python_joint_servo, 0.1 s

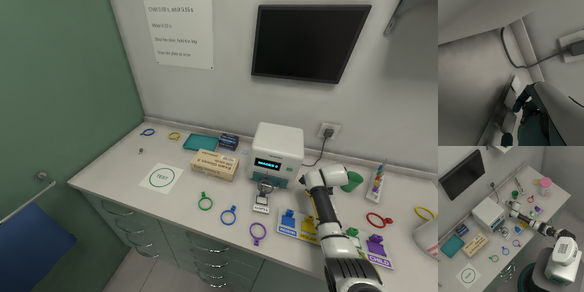R joints 26 21 67 -8 -58 2, 553 -505 27, -9 -43 -90, 98 -21 1, 21, tips 17 21 107, 17 71 108, 7 44 67, -10 41 60, -21 41 54. Torso joints 456. Base. Camera 77 -7 669, 77 -2 -64, -3 -100 0
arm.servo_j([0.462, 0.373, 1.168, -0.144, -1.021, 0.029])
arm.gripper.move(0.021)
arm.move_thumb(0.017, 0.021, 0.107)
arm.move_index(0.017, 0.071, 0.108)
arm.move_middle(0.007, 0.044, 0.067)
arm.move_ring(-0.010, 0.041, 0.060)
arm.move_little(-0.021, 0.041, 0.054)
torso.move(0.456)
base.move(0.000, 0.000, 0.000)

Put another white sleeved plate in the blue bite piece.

arm.servo_j([0.412, 0.385, 1.275, -0.106, -1.060, -0.010])
arm.gripper.move(0.006)
arm.move_thumb(0.017, 0.023, 0.106)
arm.move_index(0.017, 0.067, 0.106)
arm.move_little(-0.021, 0.040, 0.054)
